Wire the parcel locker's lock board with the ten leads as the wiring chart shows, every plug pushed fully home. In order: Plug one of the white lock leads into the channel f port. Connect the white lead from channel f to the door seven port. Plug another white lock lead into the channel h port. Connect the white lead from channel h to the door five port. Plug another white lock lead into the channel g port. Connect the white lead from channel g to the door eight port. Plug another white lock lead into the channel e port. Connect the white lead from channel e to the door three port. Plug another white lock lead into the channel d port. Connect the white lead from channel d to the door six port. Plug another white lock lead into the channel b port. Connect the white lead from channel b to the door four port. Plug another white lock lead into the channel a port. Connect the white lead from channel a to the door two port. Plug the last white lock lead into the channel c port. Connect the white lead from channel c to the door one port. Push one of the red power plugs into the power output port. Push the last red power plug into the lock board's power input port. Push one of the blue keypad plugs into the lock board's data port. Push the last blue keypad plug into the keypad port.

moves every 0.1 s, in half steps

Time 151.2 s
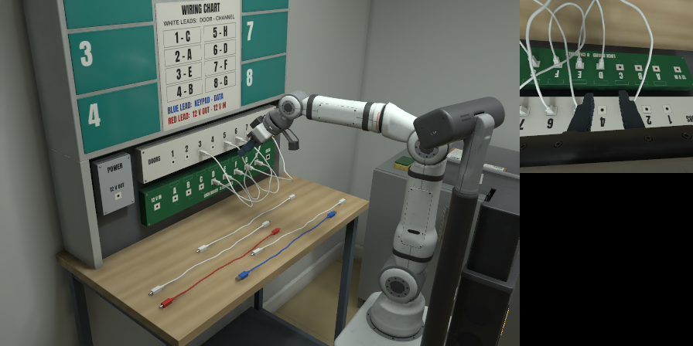C524 R489633584439573530456500410033e604596522

R488548392499468497500
R483552395498466499500
R480556398498466499500
R478558402500464500500
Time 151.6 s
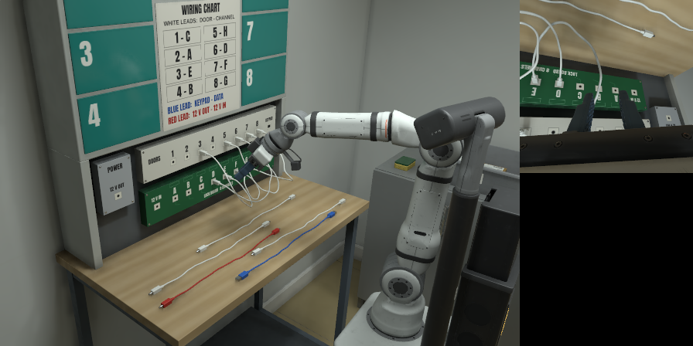C524 R486643563435574515478500403033e610597520

R473564406500464500500
R467570411498464499500
R461576421498464499500
R456584432498462499500
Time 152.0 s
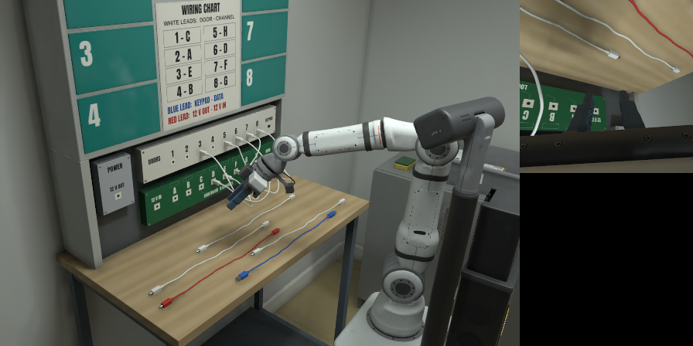C524 R480658546433574499502500400033e607597522

R452588448500462500500
R446592467500462500500
R444588491500464500500
R442578514498466499500
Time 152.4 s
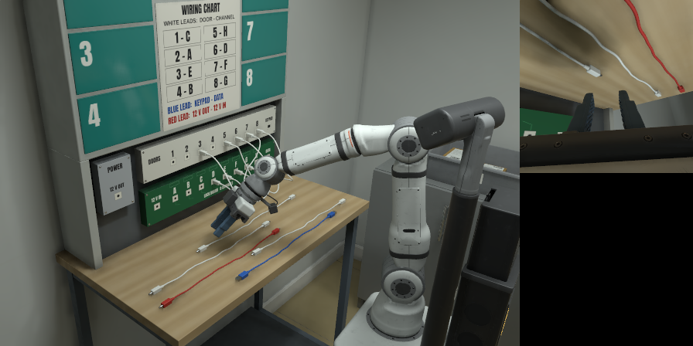C524 R469675540436574482528500404033e592597526

R454556524498472499500
R467536523500480500500
R483514513
R494504506
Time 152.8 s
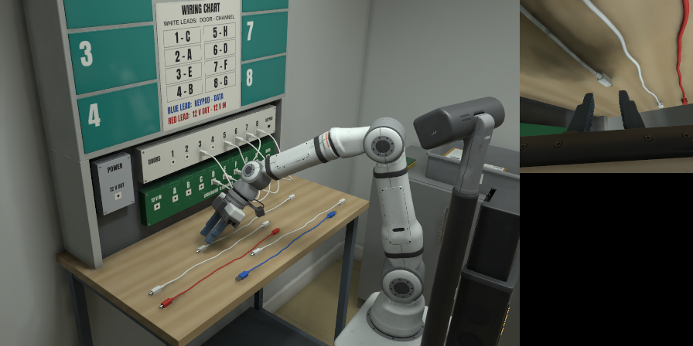C524 R463682544439575474539500408033e579599532

R499500502500500500500
hold
hold
R492518497500502500500
R487534494499504502500
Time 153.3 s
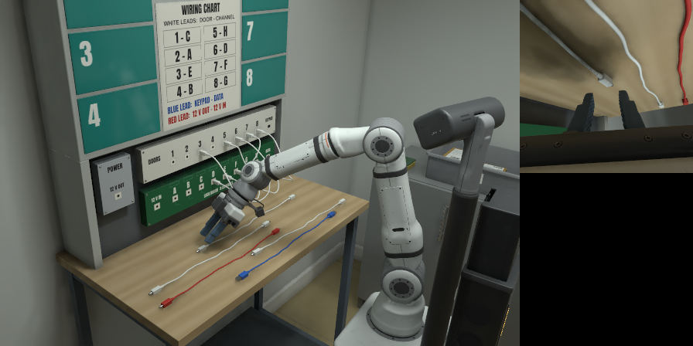C524 R463682544438574474539500408033e578600532

R485542493499504502500
R493534496
R498518499
hold
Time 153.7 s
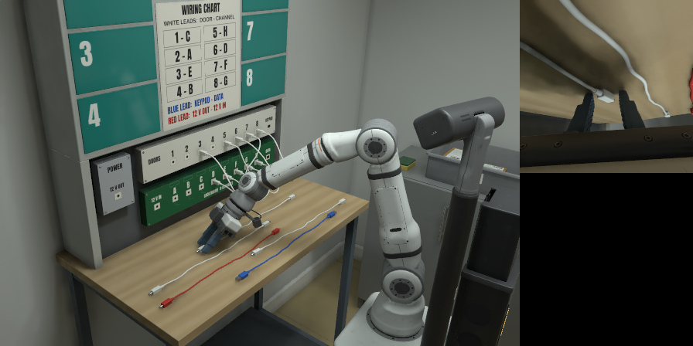C524 R461689543437574475537500407033e574601533

R500500500
R500500500500500500467
hold
hold
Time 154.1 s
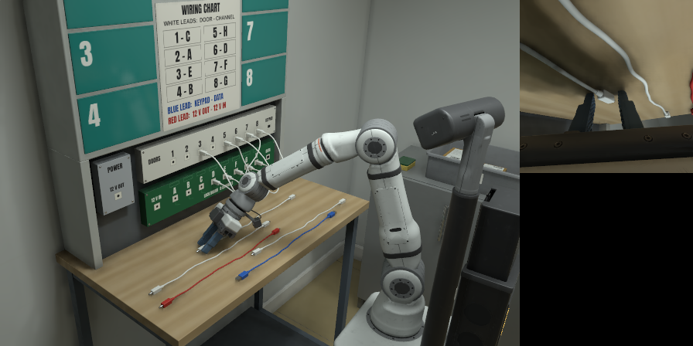C524 R461689543437574475537500407026e574601533

hold
hold
hold
hold
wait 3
